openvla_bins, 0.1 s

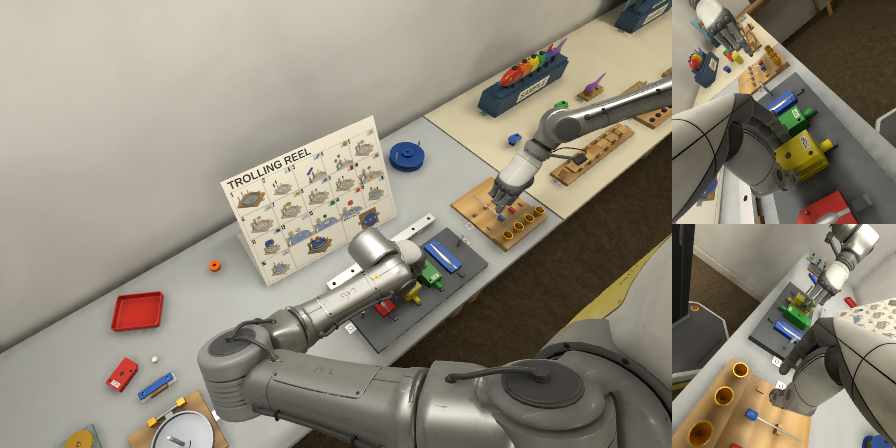R 445 -49 1073, 1 59 81, -80 49 -35, 11, tips 15 31 134, 17 70 136, 7 47 80, -11 43 71. L 168 132 999, 0 59 80, -80 49 -35, 34, tips 14 -25 134, 25 -76 135, 7 -75 135, -11 -47 60. Base. Camera 952, -1 -58 -81

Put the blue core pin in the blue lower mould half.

133 130 139 129 128 128 28 128 128 128 128 128 128 128 128 128 128 128 128 128 128 128 128 128 128 48 128 128 128 128 128 128 128 128 128 128 128 128 128 128 128
